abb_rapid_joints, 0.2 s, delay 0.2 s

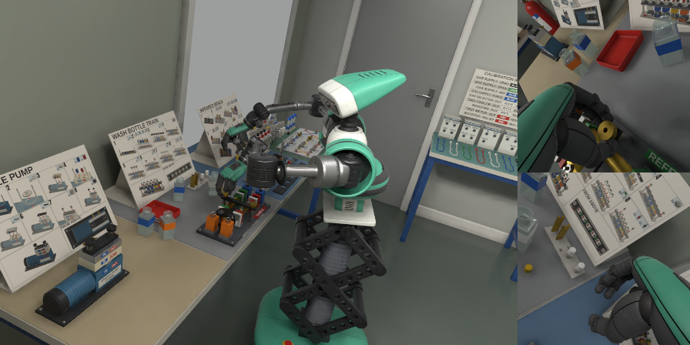R joints 107 76 -101 121 69 -55 36, 500 -246 137, -1 -1 -100, 96 27 -1, 29, tips 15 25 124, 24 68 126, 6 69 125, -10 41 66, -21 39 60. L joints 97 29 -98 115 58 -107 131, 456 83 95, 1 0 -100, -68 -73 0, 21, tips 14 -29 124, 24 -65 126, 7 -64 126, -10 -40 66, -21 -39 59. Torso joints 228. Base. Camera 256 1543 882, 5 -91 -42, -98 -14 17
T_ROB_R: MoveAbsJ [106.6,75.8,-101.1,120.9,69.2,-55.4,36.4], vmax, fine, tool0;
T_ROB_R: g_MoveTo 28.8;
T_ROB_R: Set_thumb [15.1,24.7,124.3];
T_ROB_R: Set_index [24.0,68.2,125.8];
T_ROB_R: Set_middle [6.4,68.8,125.0];
T_ROB_R: Set_ring [-9.7,40.7,65.9];
T_ROB_R: Set_little [-21.4,39.2,59.7];
T_ROB_L: MoveAbsJ [97.4,29.4,-98.4,115.0,57.8,-107.4,130.9], vmax, fine, tool0;
T_ROB_L: g_MoveTo 21.0;
T_ROB_L: Set_thumb [14.4,-28.6,124.3];
T_ROB_L: Set_index [24.2,-64.8,125.8];
T_ROB_L: Set_middle [6.6,-64.4,126.2];
T_ROB_L: Set_ring [-9.8,-40.3,66.0];
T_ROB_L: Set_little [-21.2,-39.1,59.2];
Set_torso [227.6];
Set_base [0.0,0.0,0.0];

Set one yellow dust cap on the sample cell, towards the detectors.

T_ROB_R: MoveAbsJ [106.4,75.7,-101.2,120.8,69.0,-55.2,36.4], vmax, fine, tool0;
T_ROB_R: g_MoveTo 28.5;
T_ROB_R: Set_thumb [15.3,24.7,124.3];
T_ROB_R: Set_index [24.0,68.0,125.7];
T_ROB_R: Set_middle [6.3,68.8,125.0];
T_ROB_R: Set_ring [-9.7,40.7,66.1];
T_ROB_R: Set_little [-21.2,38.6,59.2];
T_ROB_L: MoveAbsJ [101.8,41.5,-103.8,125.7,48.3,-85.5,102.0], vmax, fine, tool0;
T_ROB_L: g_MoveTo 2.4;
T_ROB_L: Set_thumb [17.5,-52.0,115.8];
T_ROB_L: Set_index [21.9,-51.9,121.3];
T_ROB_L: Set_middle [5.5,-51.4,120.2];
T_ROB_L: Set_ring [-9.8,-40.3,63.1];
T_ROB_L: Set_little [-21.2,-39.1,57.2];
Set_torso [228.6];
